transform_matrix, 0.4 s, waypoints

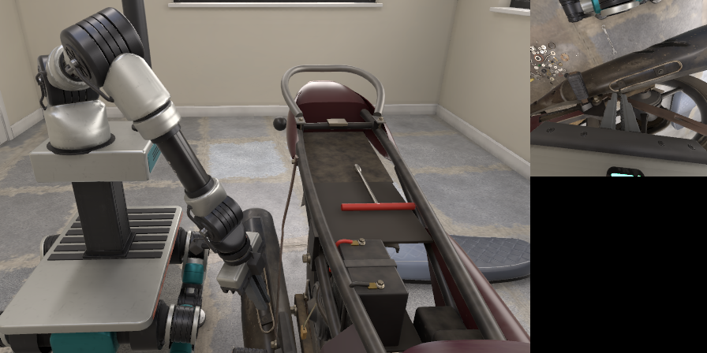R 267 438 485, -18 31 -93, -87 38 30, 9. Camera 988 416 1145, -90 3 -43, 4 100 0
matrix: -0.451 -0.874 -0.184 0.267 -0.871 0.385 0.306 0.438 -0.197 0.298 -0.934 0.485; gripper: 0.009

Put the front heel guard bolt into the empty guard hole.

matrix: -0.454 -0.873 -0.179 0.255 -0.868 0.388 0.309 0.447 -0.200 0.296 -0.934 0.446; gripper: 0.000
